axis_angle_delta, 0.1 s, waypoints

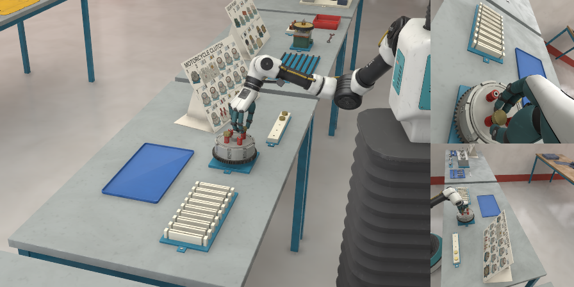R 487 -336 128, 0 -1 -100, 61 79 -1, 25, tips 15 27 124, 24 66 125, 6 67 125, -10 41 63, -22 39 55. Base. Camera 482 1543 1054, 5 -88 -47, -100 -6 1

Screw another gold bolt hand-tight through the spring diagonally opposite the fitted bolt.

position: 0.0 0.0 0.2; rotation: 0.02 0.00 1.00 17.7; gripper: 2.5; thumb: 0.0 0.0 0.0; index: 0.0 0.0 0.0; middle: 0.0 0.0 0.0; ring: 0.0 -0.1 0.2; little: 0.0 0.0 0.1
base: 0.1 0.0 0.0
